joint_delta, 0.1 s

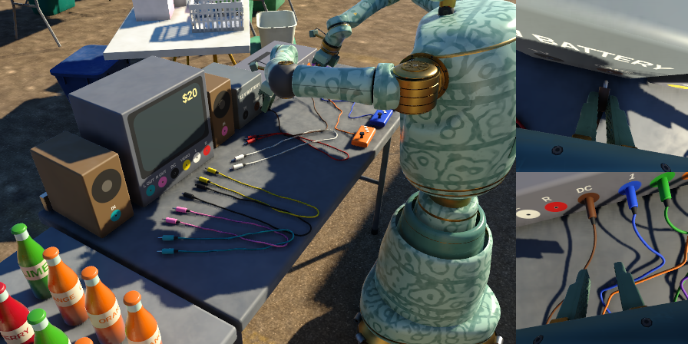R joints 116 42 -118 110 -129 72 -126, 566 -197 79, 38 0 -93, 1 -100 0, 32. L joints 98 13 -99 77 92 -82 94, 634 40 48, 36 -2 -93, 0 -100 2, 12. Torso joints 231. Base. Camera -148 1225 804, 47 -66 -59, -84 -55 -4

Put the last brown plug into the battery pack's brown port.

L495486508457505506468489 B500500500
